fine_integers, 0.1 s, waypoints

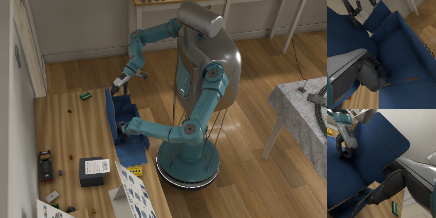R 505 -21 138, 24 12 -96, 86 43 27, 66, tips 17 -7 124, 16 104 124, 6 44 74. L 522 186 28, 13 0 -99, -38 92 -5, 0, tips 19 -36 106, 19 -50 107, 6 -46 60. Base. Camera 744 1349 1453, -25 -66 -71, -96 29 7
50504,-2098,13779,15603,25335,3534,6575,1669,-707,12371,1581,10373,12445,610,4362,7405,52242,18637,2822,-5893,29596,-374,0,1883,-3612,10562,1944,-5035,10674,649,-4552,5960,0,0,0

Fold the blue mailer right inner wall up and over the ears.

49879,177,13797,18345,23177,3175,6596,1858,-597,12412,1573,10555,12447,611,4364,7382,51864,18744,1225,-5779,29787,-333,56,2002,-5228,9694,2237,-3796,9828,642,-4464,6273,-25,-5,-1
